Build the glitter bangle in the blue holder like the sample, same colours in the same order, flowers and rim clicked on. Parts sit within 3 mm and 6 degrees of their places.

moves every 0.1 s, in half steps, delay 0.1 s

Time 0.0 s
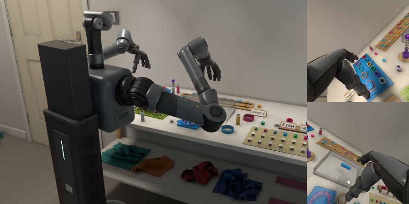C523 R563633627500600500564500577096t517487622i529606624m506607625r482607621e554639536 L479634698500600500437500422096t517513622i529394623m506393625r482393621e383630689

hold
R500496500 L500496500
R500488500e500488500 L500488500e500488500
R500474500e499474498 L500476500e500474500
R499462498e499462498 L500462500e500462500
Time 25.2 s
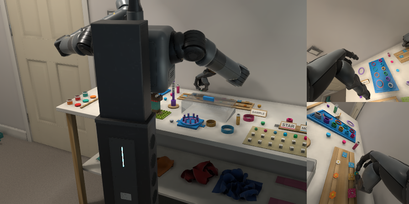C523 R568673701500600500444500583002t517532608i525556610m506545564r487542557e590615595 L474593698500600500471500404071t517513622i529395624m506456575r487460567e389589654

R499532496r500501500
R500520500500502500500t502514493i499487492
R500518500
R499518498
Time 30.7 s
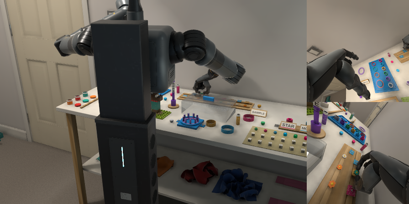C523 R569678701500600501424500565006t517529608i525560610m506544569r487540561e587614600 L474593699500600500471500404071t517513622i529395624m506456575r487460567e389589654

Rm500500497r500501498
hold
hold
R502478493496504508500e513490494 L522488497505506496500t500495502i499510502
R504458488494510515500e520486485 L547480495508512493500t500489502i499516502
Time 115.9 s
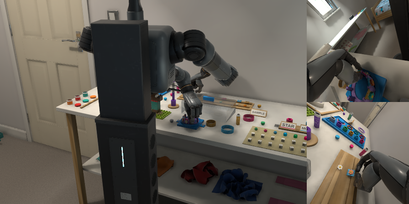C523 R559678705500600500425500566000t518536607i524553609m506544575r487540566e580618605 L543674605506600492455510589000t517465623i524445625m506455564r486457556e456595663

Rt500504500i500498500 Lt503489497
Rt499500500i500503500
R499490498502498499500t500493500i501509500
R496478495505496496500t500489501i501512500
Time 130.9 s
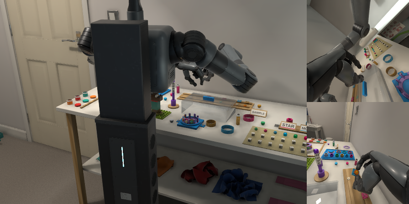C523 R567650684450586495459481589006t517529607i525560609m506544566r487541559e595617579 L552634633544590504415541533009t517472623i525435625m506456575r487460566e425607662

R519454449489520531500 L516458543496468482500
R519454449491520530500 L516460543496468482500
R517456450490522528500 L517462545497468484500
R515456451491522530500 L519460544497468484500
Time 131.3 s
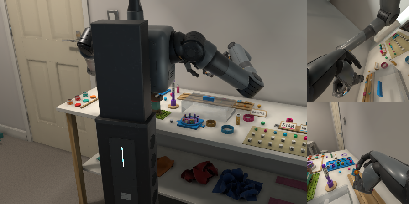C523 R570639674431573500479481596006t517529607i525560609m506544566r487541559e597617564 L556625643553584513415552511009t517472623i525435625m506456575r487460566e425619654

R514456451491520530500 L519460544497466484500
R509458457492518526500 L521464544497466484500
R504466467492514521500e498490454 L521468546499468484500
R501482483496508512500 L522478541499472485500
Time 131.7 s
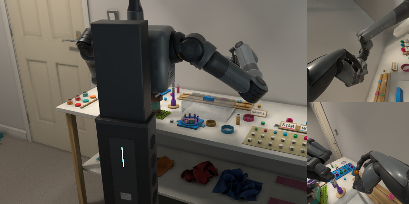C523 R573629664418557508499485599006t517529607i525560609m506544566r487541559e596617550 L560617653558578524422561489009t517472623i525435625m506456575r487460566e431628645

R499494496 L521488533499478490500
L513496519498488494500
hold
hold
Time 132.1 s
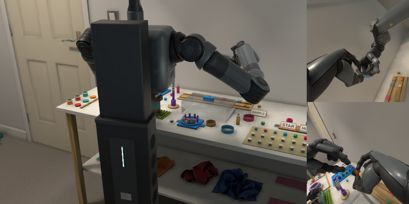C523 R573626662416553510503487599006t517529607i525560609m506544566r487541559e596615546 L564613661559574532430567476009t517472623i525435625m506456575r487460566e438633639

hold
hold
hold
L508510499498500501500
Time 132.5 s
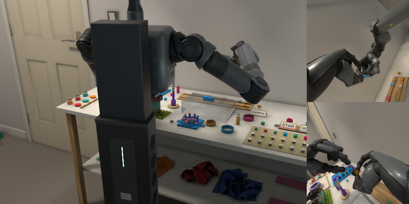C523 R573626662416553510503486599006t517529607i525560609m506544566r487541559e596615547 L564614661559574533430567476009t517472623i525435625m506456575r487460566e438633639

L515522501494500500500
L518526503
L516524503497498499500e504498505
L515522506e501492515
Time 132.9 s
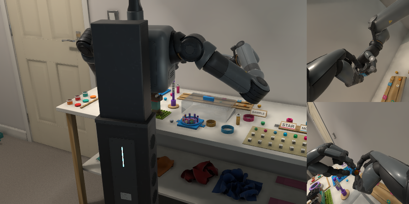C523 R573626662416553510503486599006t517529607i525560609m506544566r487541559e596615547 L567618661559575530430566474009t517472623i525435625m506456575r487460566e440634637

L511520509500500500500e502492512
L508512504e502494506
hold
hold
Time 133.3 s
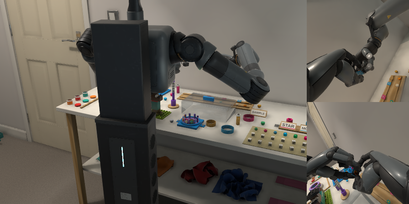C523 R573626662416553510503486599006t517529607i525560609m506544566r487541559e596615547 L569621662559575531430566473009t517472623i525435625m506456575r487460566e440632640

Rt500504499i500495497m500501499r500501499
hold
hold
Lt500496500i500504500
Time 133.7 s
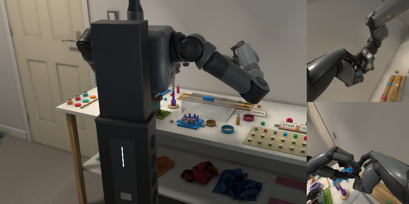C523 R573626662416553510503486599007t517529608i525560609m506545565r487542558e596615547 L569622662559575531430566473009t517472623i525435625m506456575r487460566e440632640

L500500500
L501500502t500496500
Lt500496500i500504500
Li500504500
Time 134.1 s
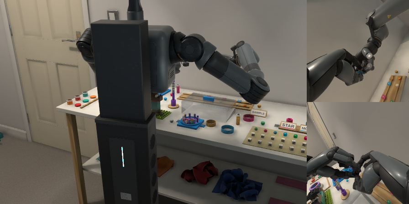C523 R573626662416553510503486599007t517529608i525560609m506545565r487542558e596615547 L569622662559575531430566473003t517468623i525439625m506456575r487460566e440632640

Lt500497500i500504500
Lt500496500i500504500
Lt500501500i500501500
Lt501497499i500503499m500500499
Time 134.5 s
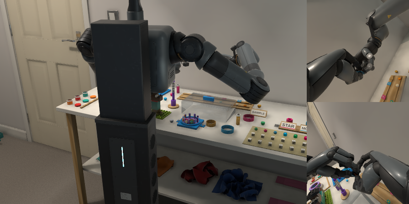C523 R573626662416553510503486599007t517529608i525560609m506545565r487542558e596615547 L569622662559575531430566473000t517465624i524442625m506456575r487460566e440632640

Lt501493497i500507497m500500497r500500497
Lt501490497i499509496
Lm500500497r500500497
Lm500500497r500500497
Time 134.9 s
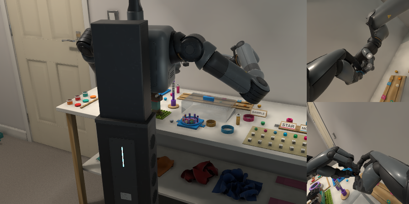C523 R573626662416553510503486599007t516529608i525560609m506545565r487542558e596615547 L569622662559575531430566473000t516464623i524444624m506456572r487460564e440632640

Lm500500497r500500497
Lt502491497m500500497r500500497
Li499508497m500500497r500500497
Lm500500497
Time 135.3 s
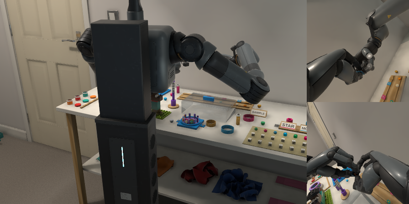C523 R573626662416553510503486599007t516529608i525560609m506545565r487542558e596615547 L569622662559575531430566473000t516464623i524444624m506456568r487460560e440632640

Lm500500497r500499498
Lm500500497
Lr500499499
Ri500497499 Lm500499498r500499499
Lr500499499
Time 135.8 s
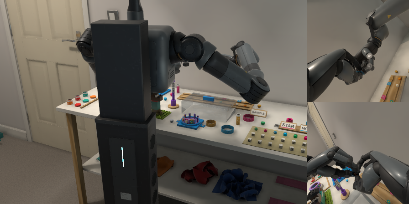C523 R573626662416553510503486599007t516529608i525560609m506545565r487542558e596615547 L569622662559575531430566473000t516464623i524444624m506456564r487459558e440632640

Lr500499499
Lr500499499
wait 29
Rt502505498
hold
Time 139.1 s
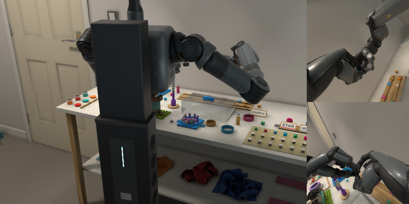C523 R573626662416553510503486599007t517529608i525560609m506545565r487542558e596615547 L569622662559575531430566473000t516464623i524444624m506455563r486457556e440632640

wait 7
Lt502491498i499509497
hold
Lt503491498
hold
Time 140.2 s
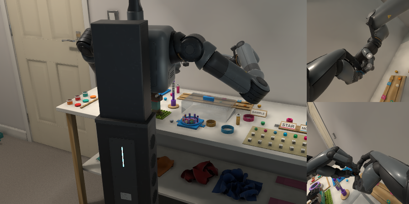C523 R573626662416553510503486599007t517529608i525560609m506545565r487542558e596615547 L569621662559575531430566473000t517464623i524444624m506455563r486457556e440632640

hold
hold
hold
hold
hold
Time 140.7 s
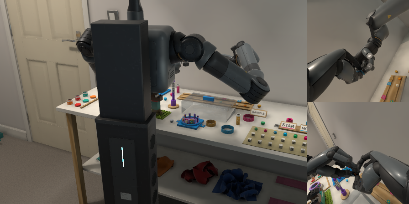C523 R573626662416553510503486599007t517529608i525560609m506545565r487542558e596615547 L569621662559575531430566473000t517463623i524444624m506455563r486457556e440632640

hold
hold
Lt502492497
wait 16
Rt500503498i500498499
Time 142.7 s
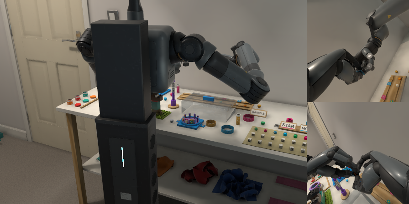C523 R573626662416553510503486599007t517529608i525560609m506545565r487542558e596616547 L569621662559575531430566473000t517464623i524444624m506455563r486457556e440632640

Rt500501500i500499500
Rt500499500i500501500
Rt500498500i500502500
Rt500497500i500503500
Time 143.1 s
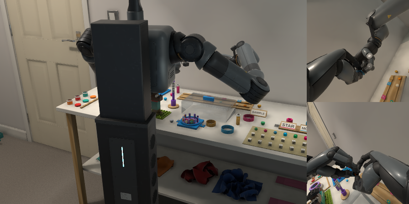C523 R573626662416553510503486599007t517529608i525560609m506545565r487542558e596615547 L569622662559575531430566473000t517463623i524444624m506455563r486457556e440632640

Rt500498500i500504500m500500502r500499501
Rt501500500m500499505r500499505
Rt500501500m500499507r500498506
R508500499m500500506r500499505 L491500497500502500500
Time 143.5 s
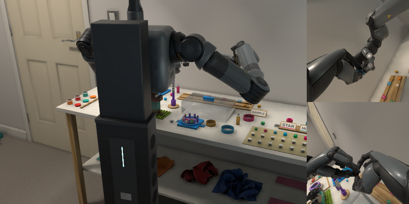C523 R573626662416553510503486599011t517527608i526565609m506544568r487541561e596615547 L569622662559575531430566473000t517463623i524444624m506455563r486457556e440632640

R527500504499498498500m500500505r500499504 L473500488499506504500
R530506513502496493500 L460508473499510509500t501492498
R509524527505490482500r500500502 L460522454499518515500
R485540537505486471500 L467536439498526520500
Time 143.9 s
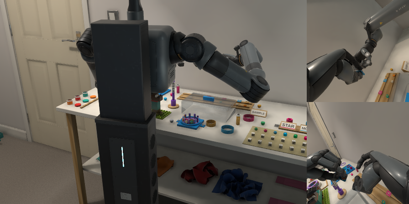C523 R577629665419558507498485599010t517527608i526565609m506544574r487540566e597615552 L562624656557578525424562479000t516464623i524444624m506455563r486457556e433631643

R471544541505486469500 L473542437499528521500
R469542540505486469500 L477544436499528521500
R466542537506486467500 L478546433497530522500t503492497
R467544534506486467500 L481546435497528522500
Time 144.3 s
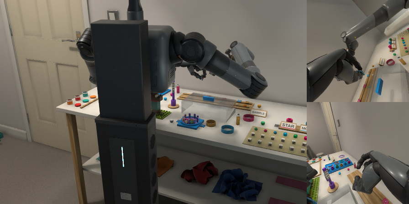C523 R572638672432573501485484597010t517527608i526565609m506544574r487540567e598615559 L557632643549586515414550494000t516463623i524444624m506455563r486457556e428626647

R465544535506486468500 L481546435499528521500
R466544537506484468500 L483548434499530523500e509464533
R465544535505484469500 L483548436497528522500e516464530
R465546535505486469500 L483550436497528522500
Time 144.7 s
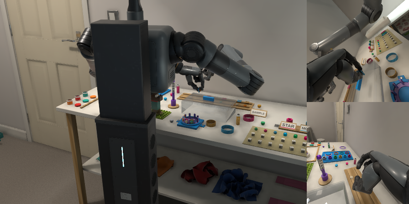C523 R565648680452587498469485594010t517527608i526565609m506544574r487540567e598615569 L553643628536593504407535513000t517464623i524444624m506455563r486457556e428620654

R465548535506486468500 L485552435499528521500
R464546533506486468500 L486554437499528521500
R466546530506486468500 L488558443497528522500
R466550530506486468500 L489558453498526520500
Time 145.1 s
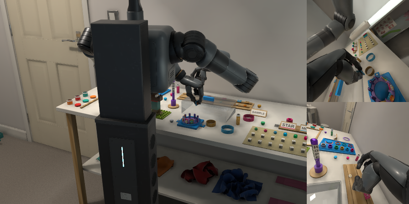C523 R558659687474596497456491589010t517527608i526565609m506544574r487540567e595617579 L549655614521598497407520532000t517464623i524444624m506455563r486457556e434614658

R466552530506484468500 L494554470498518513500
R470550525505486471500 L498540486498508507500
R480548517506490479500 L499520496
R490540508504494486500 L499504498500502500500
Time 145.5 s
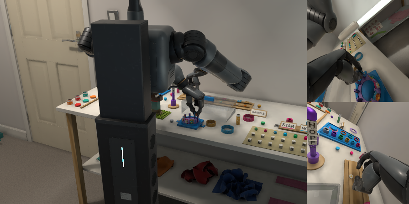C523 R552670693496600499445499583010t517527608i526565609m506544574r487540567e590619588 L548666608511599494410513542000t517464623i524444624m506455563r486457556e440612659

R496522501
hold
L500500500t502492498
hold
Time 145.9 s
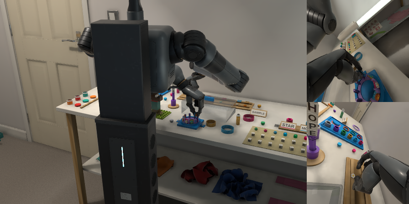C523 R552675694500600500443500582010t517527608i526565609m506544574r487540567e588620590 L548666608511599494410513542000t517464623i524444624m506455563r486457556e441612659

hold
hold
hold
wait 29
R500514500 L499502503495492497500
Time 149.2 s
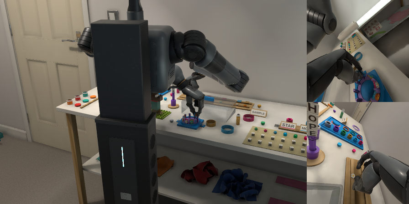C523 R552674694500600500443500582010t517527608i526565609m506544574r487540567e588620589 L548666608511599494410513542000t517464623i524444624m506455563r486457556e440612659

R501530497 L499502503487484494500
R499532498500502500500 L497504503484482490500
R500522500 L497504503485482492500
R500512500
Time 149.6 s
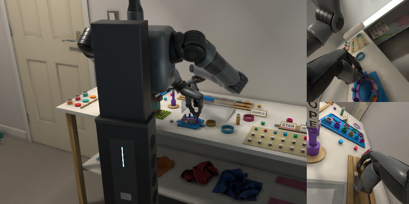C523 R552680693500600500444500583010t517527608i526565609m506544574r487540567e587622589 L548667609517598487407521531000t516464623i524444624m506455563r486457556e435617656

L501502502497496499500
L501504502
L500508500t503491498
L500508500
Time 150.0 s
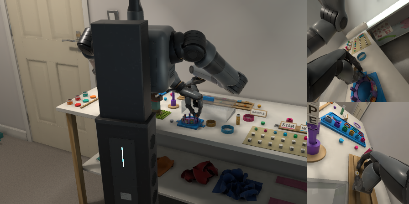C523 R552681693500600500444500583010t517527608i526565609m506544574r487540567e587622589 L548667609519597485406522527000t517464623i524444624m506455563r486457556e433620653

L500508500
Lt502492497
hold
hold
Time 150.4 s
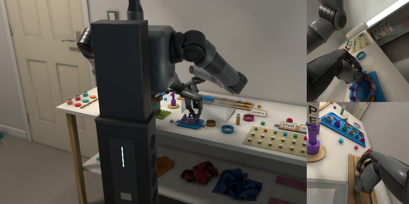C523 R552681693500600500444500583010t517527608i526565609m506544574r487540567e587622589 L548669609519597485406522527000t517464623i524444624m506455563r486457556e433621653

hold
hold
hold
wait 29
Rt500505500i499495500 L499514498502500499500
